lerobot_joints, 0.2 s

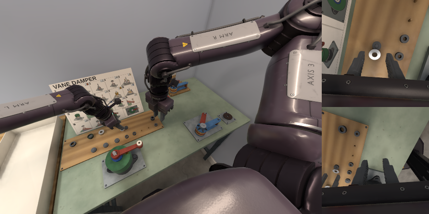R joints 136 40 -122 121 -72 29 53, 410 -164 185, 0 1 -100, -92 -39 -1, 29. L joints 104 21 -118 86 -50 18 -100, 546 21 51, 5 -30 -95, -99 -17 0, 43. Torso joints 728. Base. Camera 129 -37 572, 62 -30 -73, -44 -90 0
{"right_j1.pos": 135.7, "right_j2.pos": 40.3, "right_j3.pos": -121.6, "right_j4.pos": 121.2, "right_j5.pos": -72.3, "right_j6.pos": 28.5, "right_j7.pos": 53.3, "right_grip.pos": 27, "left_j1.pos": 103.8, "left_j2.pos": 21.5, "left_j3.pos": -117.9, "left_j4.pos": 86.5, "left_j5.pos": -49.6, "left_j6.pos": 17.9, "left_j7.pos": -100.5, "left_grip.pos": 39, "t1.pos": 728.4, "forward.pos": 0.0, "left.pos": 0.0, "turn_left.pos": 0.0}

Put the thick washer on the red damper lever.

{"right_j1.pos": 135.9, "right_j2.pos": 40.7, "right_j3.pos": -122.3, "right_j4.pos": 120.1, "right_j5.pos": -73.1, "right_j6.pos": 28.7, "right_j7.pos": 53.3, "right_grip.pos": 27, "left_j1.pos": 102.8, "left_j2.pos": 21.2, "left_j3.pos": -118.2, "left_j4.pos": 86.2, "left_j5.pos": -48.8, "left_j6.pos": 17.1, "left_j7.pos": -100.7, "left_grip.pos": 39, "t1.pos": 729.0, "forward.pos": 0.1, "left.pos": -0.1, "turn_left.pos": 0.0}
